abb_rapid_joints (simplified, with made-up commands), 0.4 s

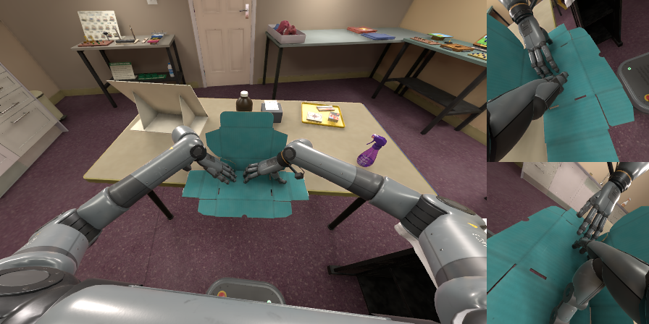R joints 48 45 -59 95 90 -56 -45, 536 -45 719, 0 1 -100, -1 100 1, 96, tips 17 -37 106, 32 130 107, 6 132 107, -21 131 104. L joints 24 47 -31 112 65 -85 -24, 494 181 754, -14 26 -96, -31 90 29, 28, tips 58 -103 74, 33 -142 97, 6 -153 102, -22 -145 96. Torso joints 556. Base. Head 6 49. Camera 124 7 1309, 66 6 -75, 10 -100 0
T_ROB_R: MoveAbsJ [47.8,44.8,-59.2,94.9,89.7,-56.3,-45.0], v10, fine, tool0;
T_ROB_R: g_MoveTo 96.0;
T_ROB_R: Set_thumb [17.0,-37.3,105.9];
T_ROB_R: Set_index [31.8,129.6,106.5];
T_ROB_R: Set_middle [5.6,132.4,106.8];
T_ROB_R: Set_ring [-20.5,131.1,103.5];
T_ROB_L: MoveAbsJ [24.3,46.7,-31.1,111.8,64.9,-85.3,-23.7], v10, fine, tool0;
T_ROB_L: g_MoveTo 27.7;
T_ROB_L: Set_thumb [58.3,-103.2,73.7];
T_ROB_L: Set_index [33.3,-142.4,96.8];
T_ROB_L: Set_middle [5.6,-152.5,101.8];
T_ROB_L: Set_ring [-21.9,-144.7,96.0];
Set_torso [556.4];
Set_base [0.0,0.0,0.0];
Set_head [5.6,48.7];

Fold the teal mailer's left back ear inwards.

T_ROB_R: MoveAbsJ [48.1,43.6,-60.6,92.9,89.0,-57.0,-44.7], v20, fine, tool0;
T_ROB_R: Set_thumb [16.1,-35.8,106.9];
T_ROB_R: Set_index [31.7,129.5,106.6];
T_ROB_R: Set_middle [5.6,118.6,113.8];
T_ROB_R: Set_ring [-20.4,130.3,104.5];
T_ROB_L: MoveAbsJ [17.6,50.3,-27.3,116.6,65.5,-82.3,-24.8], v100, fine, tool0;
T_ROB_L: Set_thumb [57.4,-103.2,73.4];
T_ROB_L: Set_index [33.3,-142.4,96.9];
T_ROB_L: Set_middle [5.6,-153.0,101.3];
T_ROB_L: Set_ring [-21.9,-143.6,97.0];
Set_torso [555.5];
Set_head [5.4,48.7];
